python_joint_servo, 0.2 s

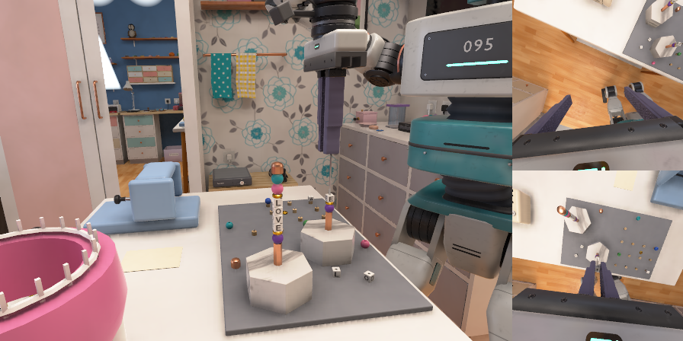R joints 121 24 -111 93 -62 82 -89, 458 -94 985, 0 0 -100, -47 -88 0, 12. L joints 131 55 -100 115 -59 101 -118, 355 234 1065, 0 0 -100, 0 -100 0, 128. Torso joints 306. Base. Camera 868 231 1078, -60 -76 -25, -78 63 -2
right.servo_j([2.117, 0.418, -1.936, 1.631, -1.082, 1.434, -1.561])
right.gripper.move(0.012)
left.servo_j([2.278, 0.955, -1.740, 2.010, -1.027, 1.769, -2.067])
left.gripper.move(0.128)
torso.move(0.306)
base.move(0.000, 0.000, 0.000)

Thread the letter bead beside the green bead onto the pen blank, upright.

right.servo_j([2.112, 0.419, -1.938, 1.635, -1.087, 1.428, -1.559])
right.gripper.move(0.009)
